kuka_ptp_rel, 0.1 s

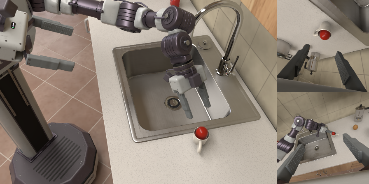R joints 136 45 -87 129 -53 -2 -29, 484 -31 440, 64 63 -44, 68 -73 -7, 104. L joints 76 26 -41 59 -76 -34 78, 762 196 141, 58 -24 -78, 38 92 0, 68. Torso joints 745. Camera 856 -317 808, -35 54 -76, 84 54 0

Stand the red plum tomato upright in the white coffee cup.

R: PTP_REL {A1 0.09, A2 -0.04, A3 0.04, A4 -0.18, A5 -0.04, A6 0.17, A7 -0.03}
L: PTP_REL {A1 0.64, A2 0.54, A3 -1.38, A4 0.63, A5 0.00, A6 1.03, A7 1.10}
SET_torso({t1 -1.1})
